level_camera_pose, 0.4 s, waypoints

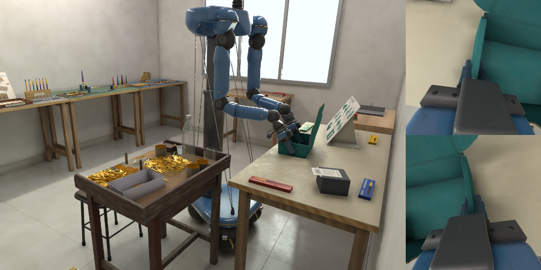R 518 563 1498, 50 82 -29, -50 0 -86, 13. L 634 569 1703, 48 83 -28, -50 0 -87, 14. Base. Camera 596, 1 30 95, 100 -2 0
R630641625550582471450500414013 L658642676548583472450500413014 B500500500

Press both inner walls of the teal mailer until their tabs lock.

R629644625549582471449500414008 L659647676549582471450500414011
